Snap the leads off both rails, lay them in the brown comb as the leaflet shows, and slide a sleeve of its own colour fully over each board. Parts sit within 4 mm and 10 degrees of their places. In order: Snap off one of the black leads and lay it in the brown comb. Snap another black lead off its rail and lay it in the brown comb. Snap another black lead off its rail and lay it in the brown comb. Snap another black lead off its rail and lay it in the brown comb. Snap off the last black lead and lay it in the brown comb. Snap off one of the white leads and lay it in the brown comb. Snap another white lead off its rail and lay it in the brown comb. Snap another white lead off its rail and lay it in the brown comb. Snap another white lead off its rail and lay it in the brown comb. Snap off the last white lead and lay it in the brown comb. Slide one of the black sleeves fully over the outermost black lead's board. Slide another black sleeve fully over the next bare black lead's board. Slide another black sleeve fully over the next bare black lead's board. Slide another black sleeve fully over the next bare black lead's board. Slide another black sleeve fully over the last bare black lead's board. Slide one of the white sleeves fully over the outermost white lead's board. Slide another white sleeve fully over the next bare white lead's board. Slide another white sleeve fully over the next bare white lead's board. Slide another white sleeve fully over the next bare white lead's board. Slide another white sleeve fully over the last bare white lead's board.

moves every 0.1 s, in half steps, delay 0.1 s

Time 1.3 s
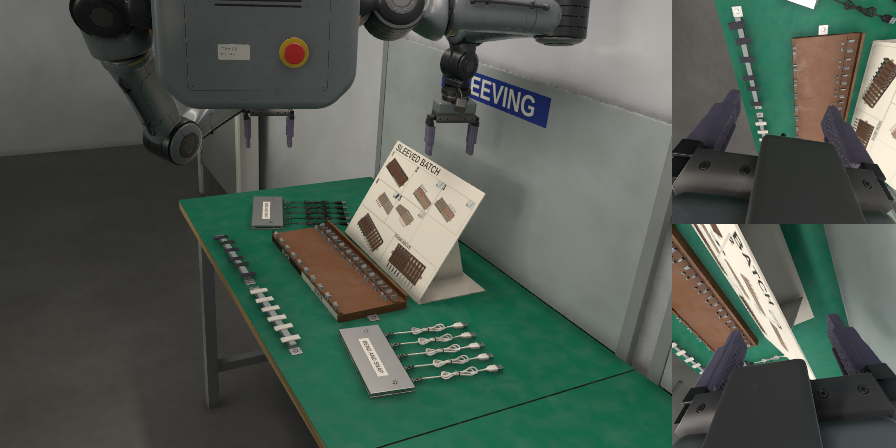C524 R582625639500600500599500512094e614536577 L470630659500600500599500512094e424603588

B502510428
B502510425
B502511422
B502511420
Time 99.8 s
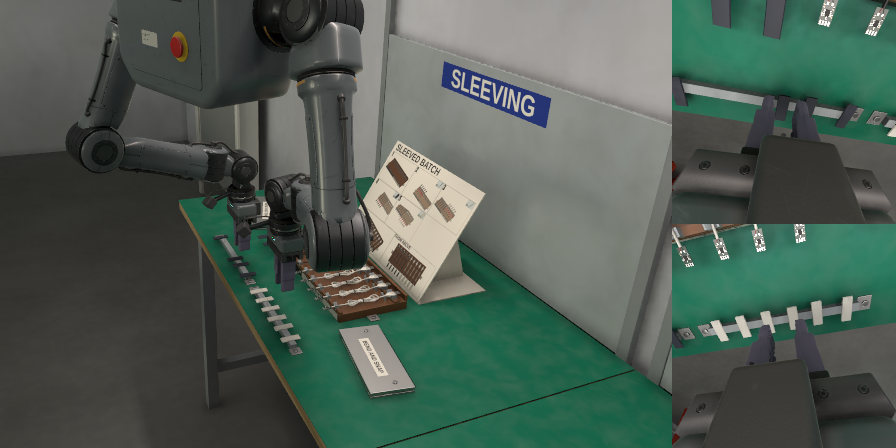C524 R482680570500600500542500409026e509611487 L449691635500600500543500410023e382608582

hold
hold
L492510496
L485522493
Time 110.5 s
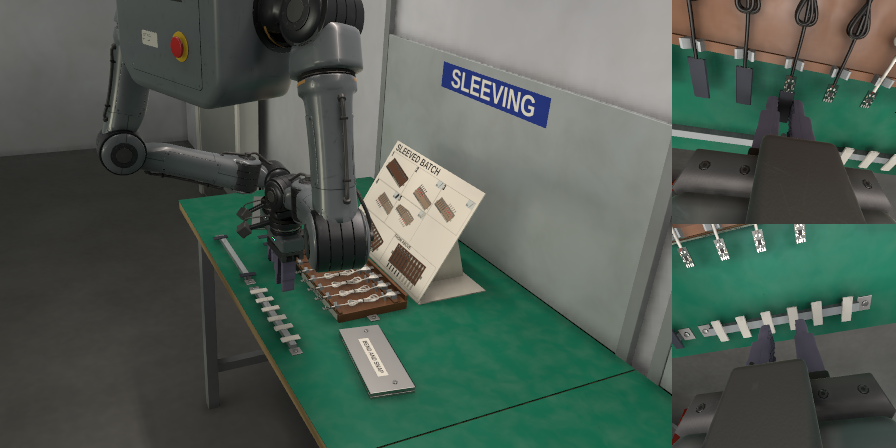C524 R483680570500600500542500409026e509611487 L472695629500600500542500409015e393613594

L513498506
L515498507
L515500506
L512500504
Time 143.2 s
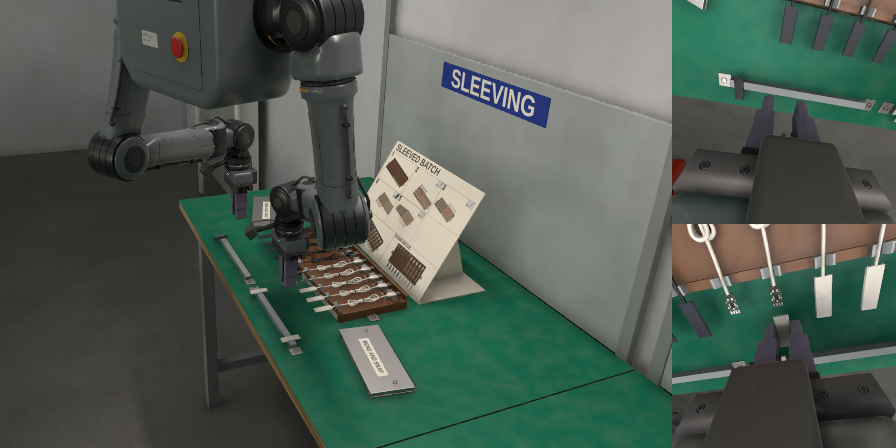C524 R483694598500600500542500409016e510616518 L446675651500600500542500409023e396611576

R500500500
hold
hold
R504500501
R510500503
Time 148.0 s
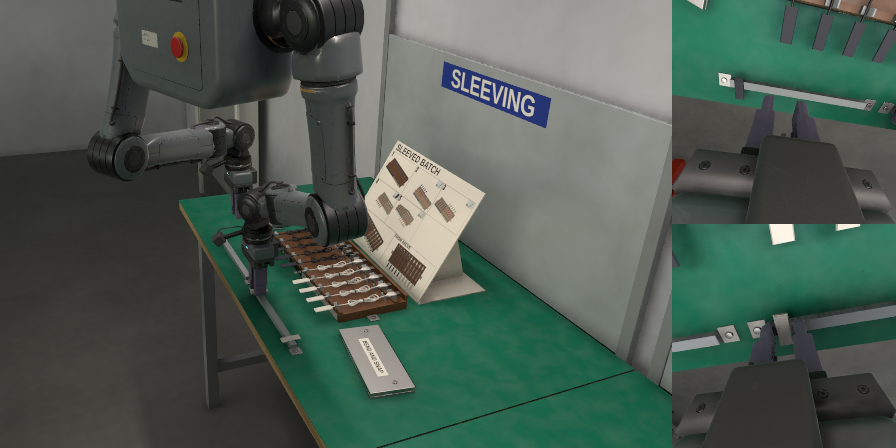C524 R465698594500600500542500409024e509616522 L446675651500600500542500409023e396611576

hold
R499502498500500500477
hold
hold
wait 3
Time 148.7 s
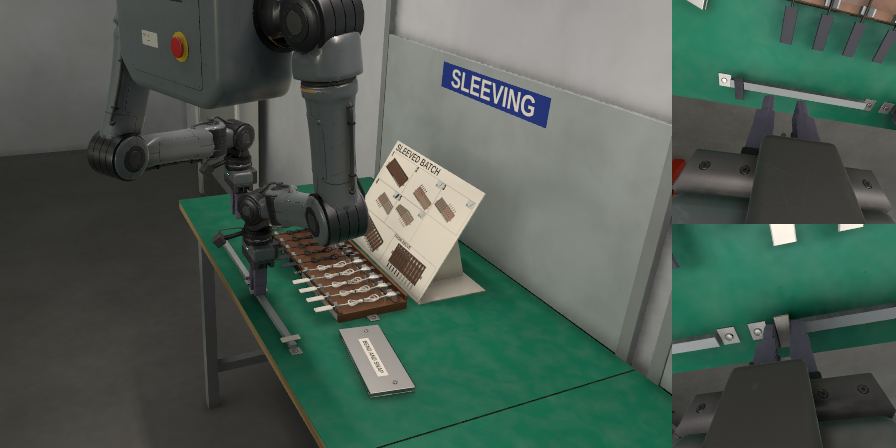C524 R465698594500600500542500409016e509616522 L446675651500600500542500409023e396611576

hold
hold
R501488502
R504474507
R522478533
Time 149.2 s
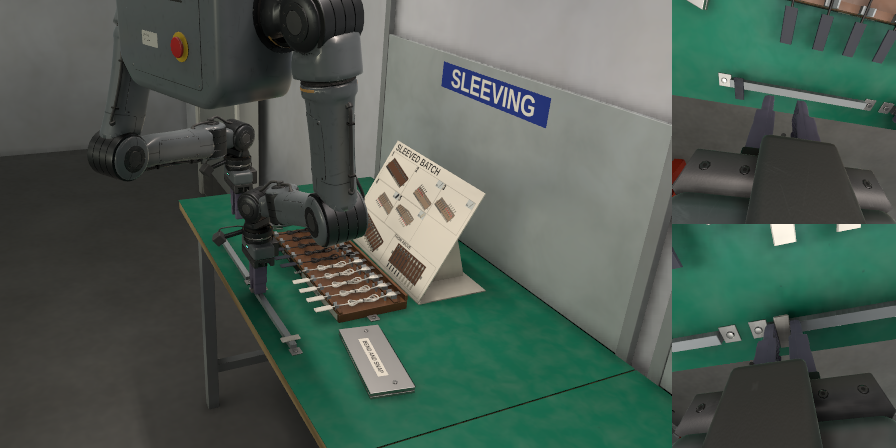C524 R466696594500600500542500409016e508616521 L446675651500600500542500409023e396611576

R538488557
R545496558
R542500543
R536502526
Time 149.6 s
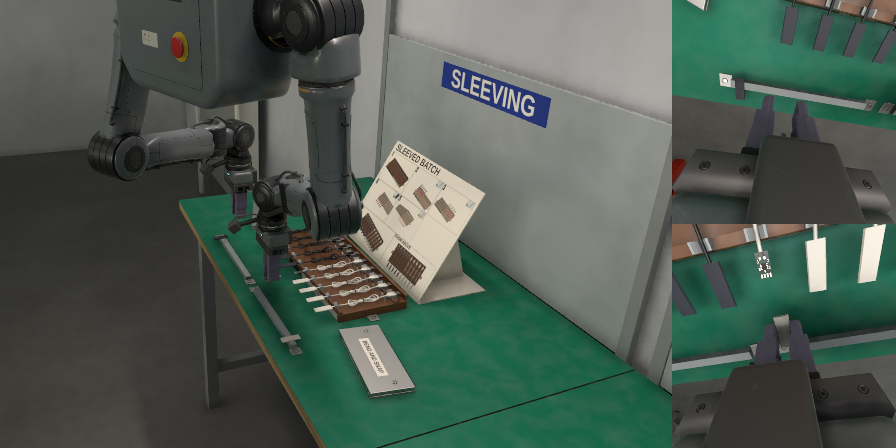C524 R474694605500600500542500409016e507615527 L446675651500600500542500409023e396611576

R529500517
R518500509
hold
hold
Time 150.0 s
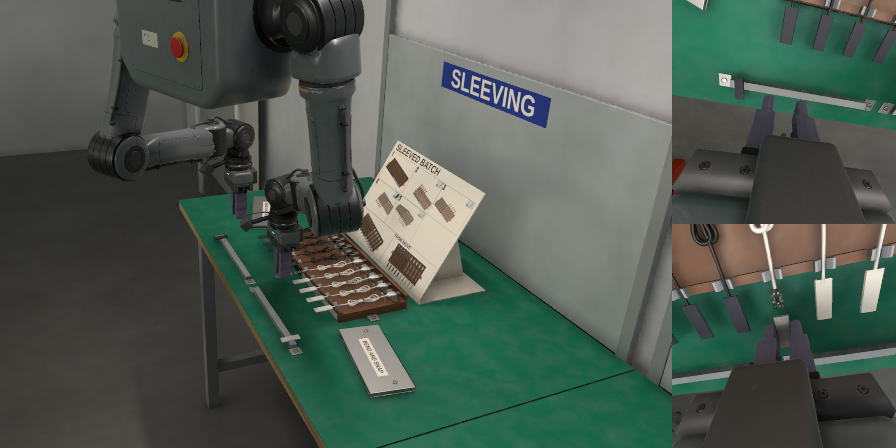C524 R479694608500600500542500409016e507615529 L446675651500600500542500409023e396611576

hold
R505500502
R508500506e505498509
R510500505e505498509
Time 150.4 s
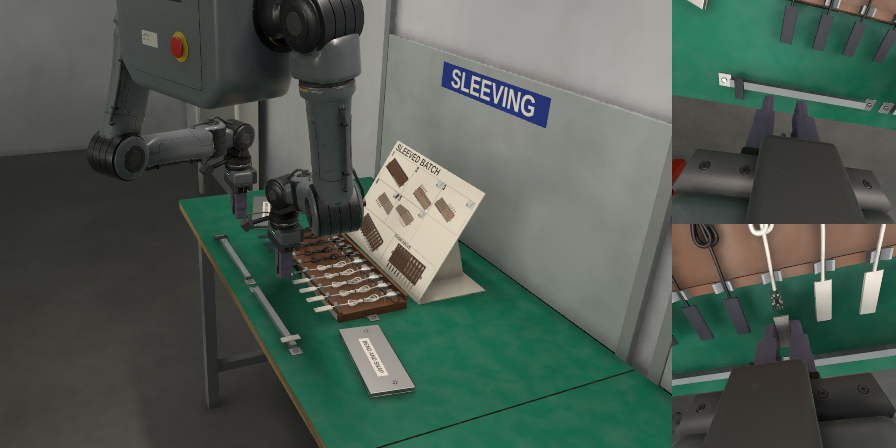C524 R479695608500600500542500409016e508615529 L446675651500600500542500409023e396611576

R510500503
R507500502
hold
R503500501
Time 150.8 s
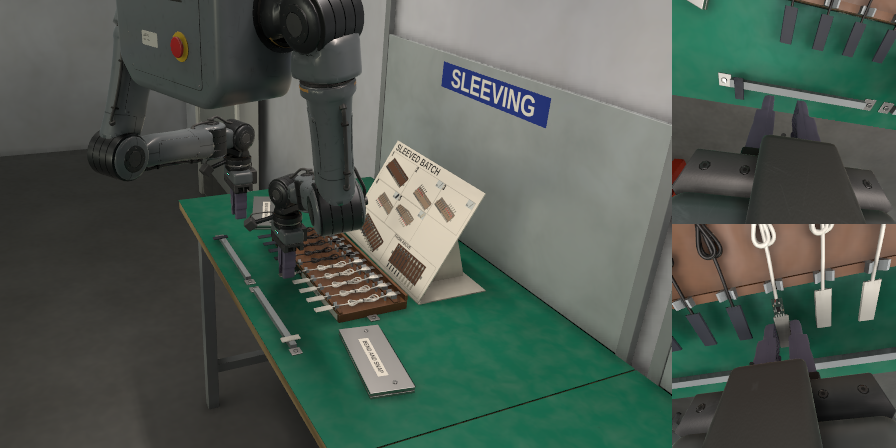C524 R481694609500600500542500409016e508615530 L446675651500600500542500409023e396611576

R503502501
R508502504
R513500506
R515500507
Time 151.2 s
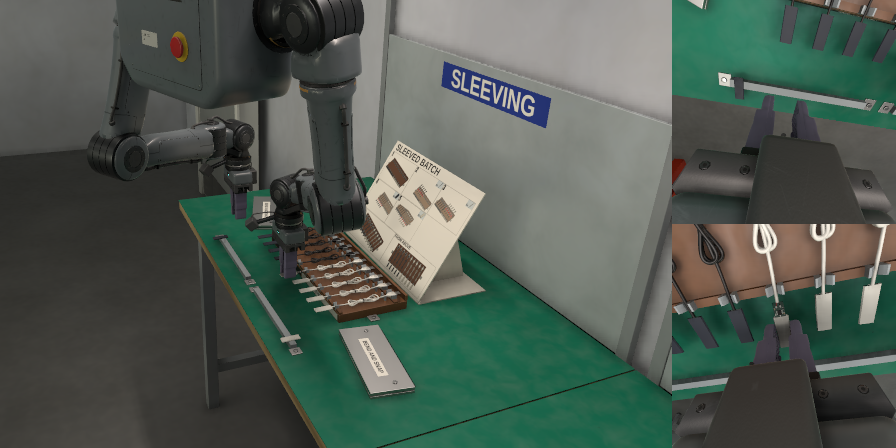C524 R483695610500600500542500409016e509615530 L446675651500600500542500409023e396611576

R515500507
R513498506
R508500504
hold
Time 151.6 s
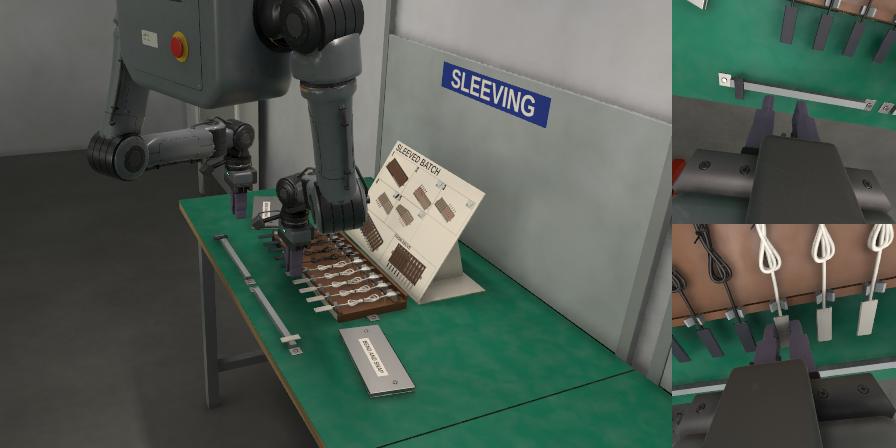C524 R485695611500600500542500409016e509614531 L446675651500600500542500409023e396611576

R498500501
hold
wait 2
R497500499501500502510
R497500499501500502508
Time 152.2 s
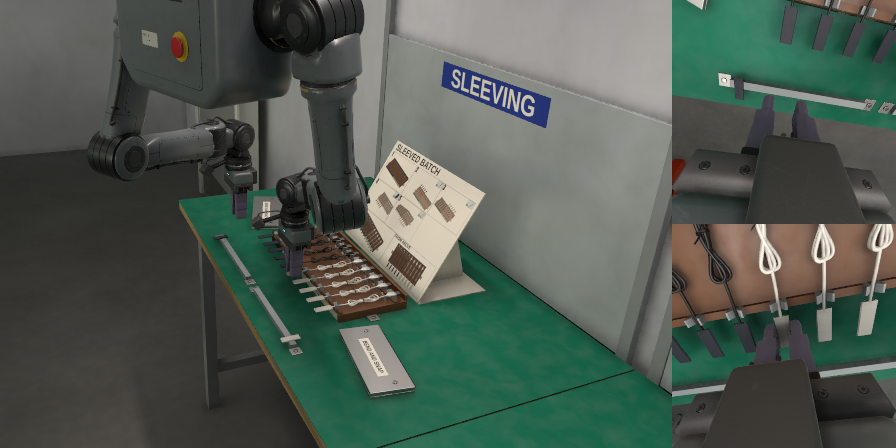C524 R485695611500600500542500409016e509614531 L446675651500600500542500409023e396611576

R500500500
hold
hold
hold
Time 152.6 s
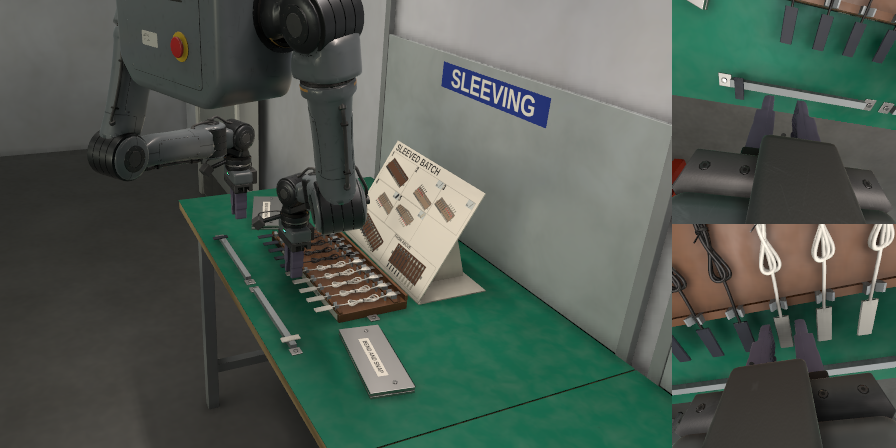C524 R485695611499600500542500409024e509614531 L446675651500600500542500409023e396611576

hold
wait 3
R499484498
R501468489
R501464460
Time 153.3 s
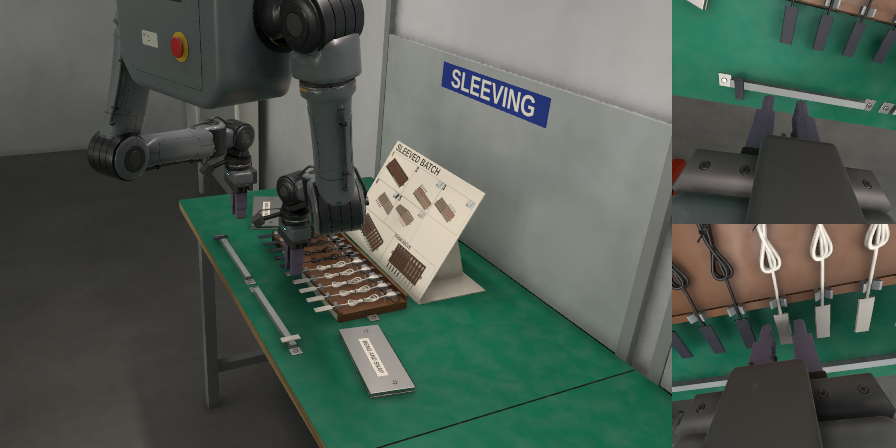C524 R485691610499600501542501409024e508615528 L446675651500600500542500409023e396611576

R502466425
R502468406
R503470404
R503472404
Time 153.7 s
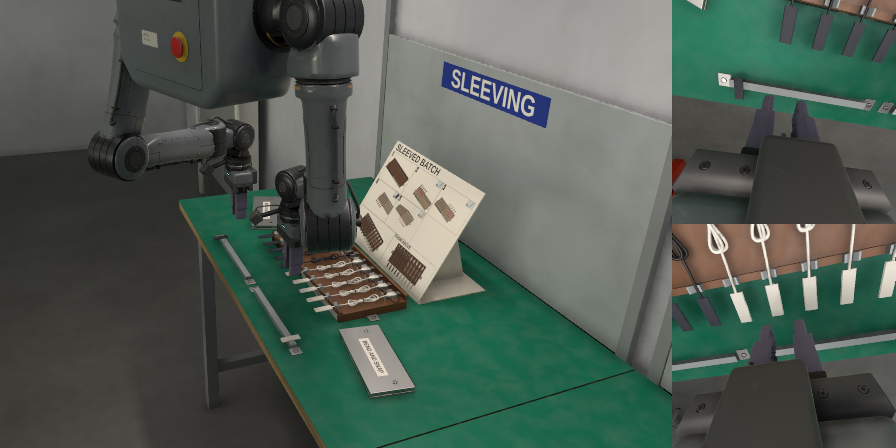C524 R485683591499600501542501409024e504616508 L446675651500600500542500409023e397611576

R503472404
R501472404
R501474411
R502480432
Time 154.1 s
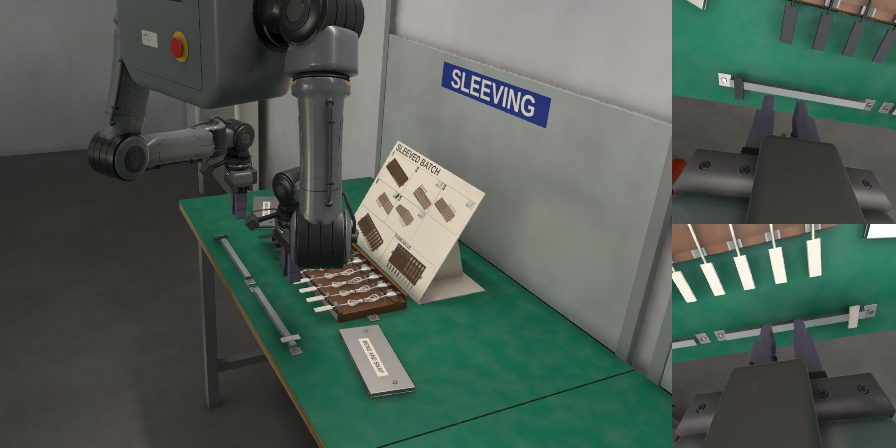C524 R486677571499600501542501409024e503611487 L446675651500600500542500409023e397611576

R500488456e499486466
R499494479e496496489
Re495500498
R500502500
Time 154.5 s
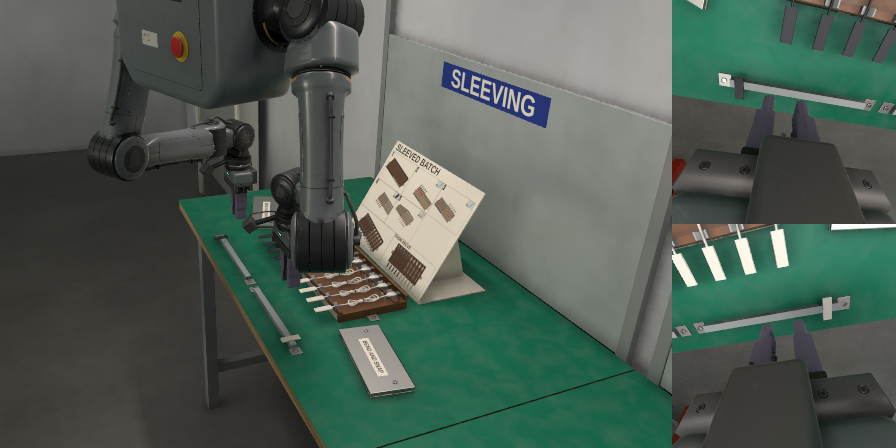C524 R486675565500600501542501409024e503609482 L446675651500600500542500409023e397611576

hold
hold
hold
hold
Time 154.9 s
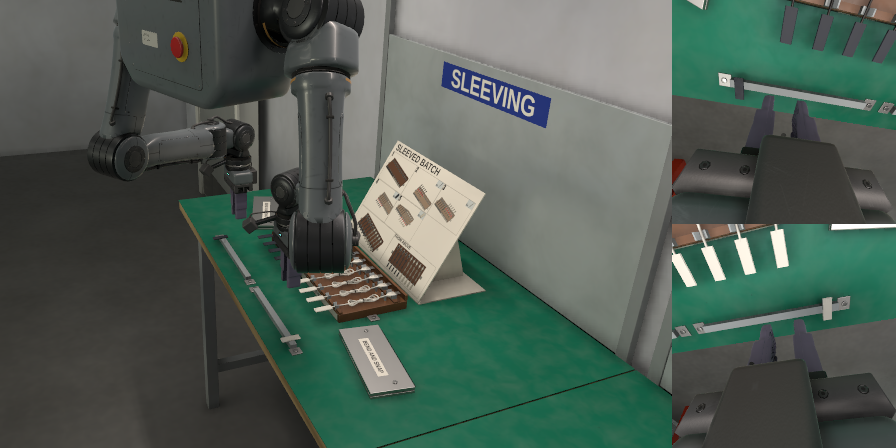C524 R486675565499600500542501409024e503610483 L446675651500600500542500409023e396611576

hold
hold
hold
hold
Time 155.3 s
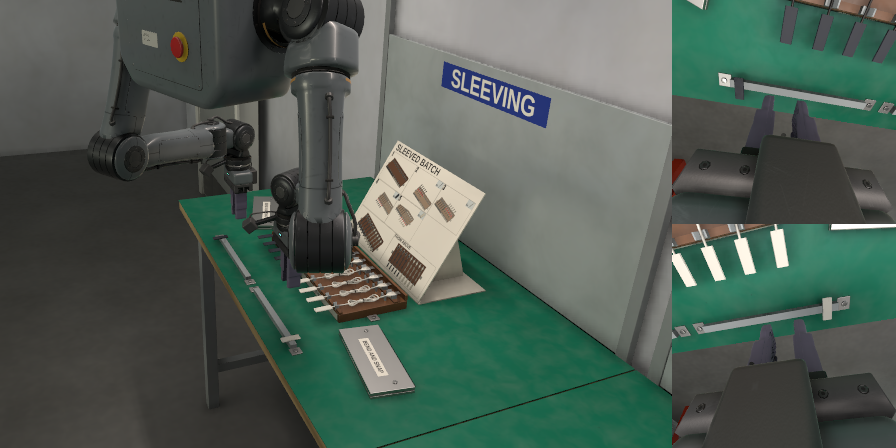C524 R486675565499600500542500409024e503610483 L446675651500600500542500409023e396611576

done
